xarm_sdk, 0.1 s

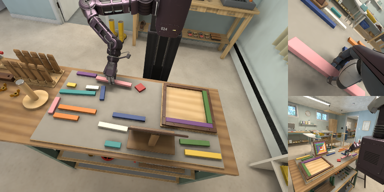R 423 -285 43, 0 0 -100, 99 -13 0, 18, tips 12 23 105, 20 54 105, 5 54 105, -8 34 51, -18 33 46. Base. Camera 957 -102 665, -59 1 -81, -11 99 9
arm.set_servo_cartesian([423.3, -285.5, 43.0, 180.0, 0.0, 82.6])
arm.set_gripper_position(194)
arm.move_thumb(12.1, 23.0, 104.5)
arm.move_index(20.0, 53.6, 105.5)
arm.move_middle(5.5, 54.3, 105.1)
arm.move_ring(-8.4, 33.6, 51.2)
arm.move_little(-17.5, 33.1, 46.4)
base.move(0.0, 0.0, 0.0)

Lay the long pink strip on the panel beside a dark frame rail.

arm.set_servo_cartesian([423.1, -280.4, 67.7, 180.0, 0.0, 82.6])
arm.set_gripper_position(42)
arm.move_thumb(14.5, 41.4, 98.9)
arm.move_index(18.4, 43.2, 101.9)
arm.move_middle(5.0, 45.6, 101.4)
arm.move_ring(-8.3, 33.6, 49.2)
arm.move_little(-17.5, 33.1, 44.4)
base.move(0.1, 0.0, 0.0)
